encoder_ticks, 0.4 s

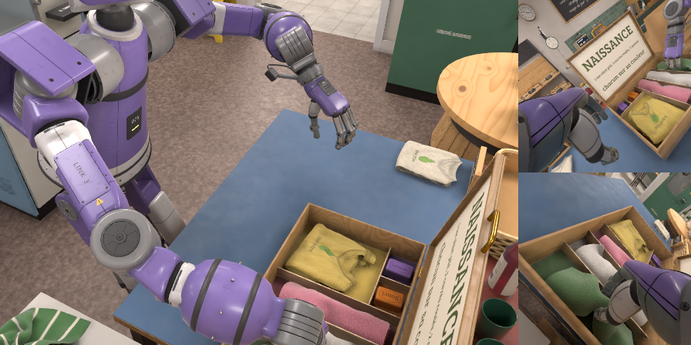R joints 79 29 -63 43 88 -75 -98, 580 -242 858, 17 -22 -96, -17 95 -24, 12, tips 16 32 125, 21 60 126, 4 58 125, -13 52 122. L joints 58 65 -40 133 48 -70 41, 448 190 1048, 13 -4 -99, -94 30 -14, 52, tips 15 -13 125, 21 -80 125, 4 -81 125, -12 -81 122. Torso joints 490. Base. Camera 690 -645 1699, -34 67 -66, 89 45 0
2950,2378,1337,2538,3048,1193,929,12,16,32,125,21,60,126,4,58,125,-13,52,122,2703,2785,1592,3561,2599,1256,2518,52,15,-13,125,21,-80,125,4,-81,125,-12,-81,122,490,0,0,2048

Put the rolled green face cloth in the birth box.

2940,2368,1337,2515,3045,1202,924,0,15,35,125,21,58,126,4,57,125,-13,53,122,2703,2785,1592,3561,2599,1257,2518,52,15,-13,124,21,-80,125,4,-81,125,-12,-81,122,490,0,0,2048
